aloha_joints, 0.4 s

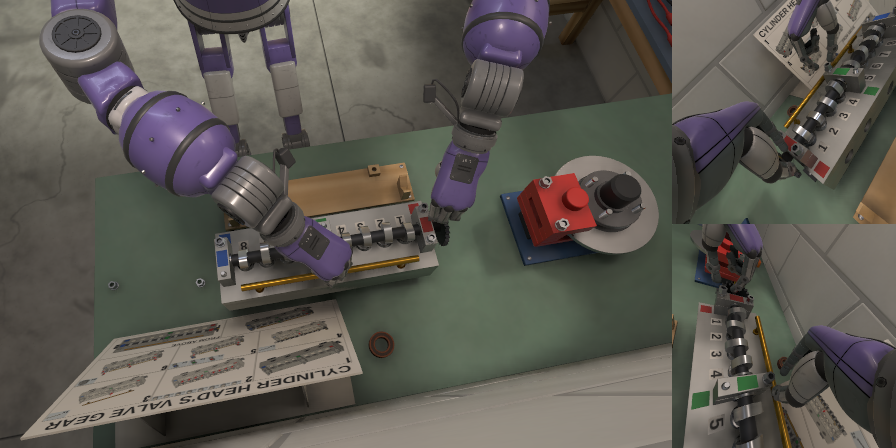R joints 110 3 -95 48 98 -49 -8, 642 92 162, 0 0 -100, 62 78 0, 8, tips 16 30 124, 15 64 125, 6 43 74, -10 40 66. L joints 109 63 -93 90 88 -48 1, 575 297 162, 0 0 -100, -90 44 0, 9, tips 15 -30 124, 15 -64 126, 7 -43 74, -10 -40 66. Torso joints 470. Base. Camera 843 51 868, -35 9 -93, 19 98 3
[1.909, 1.106, -1.626, 1.573, 1.541, -0.846, 0.021, 0.10, 0.015, -0.030, 0.124, 0.015, -0.064, 0.126, 0.007, -0.043, 0.074, -0.010, -0.040, 0.066, 1.922, 0.056, -1.663, 0.845, 1.709, -0.850, -0.145, 0.09, 0.016, 0.030, 0.124, 0.015, 0.064, 0.125, 0.006, 0.043, 0.074, -0.010, 0.040, 0.066, 0.470, 0.000, 0.000, 0.000]

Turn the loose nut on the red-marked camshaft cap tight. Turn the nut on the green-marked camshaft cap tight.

[1.904, 1.090, -1.632, 1.674, 1.436, -0.849, 0.179, 0.09, 0.014, -0.030, 0.124, 0.015, -0.064, 0.126, 0.007, -0.043, 0.074, -0.010, -0.040, 0.065, 1.955, 0.096, -1.731, 1.047, 1.626, -0.800, 0.066, 0.09, 0.016, 0.031, 0.124, 0.015, 0.063, 0.125, 0.006, 0.043, 0.073, -0.010, 0.041, 0.065, 0.472, 0.000, 0.000, 0.000]
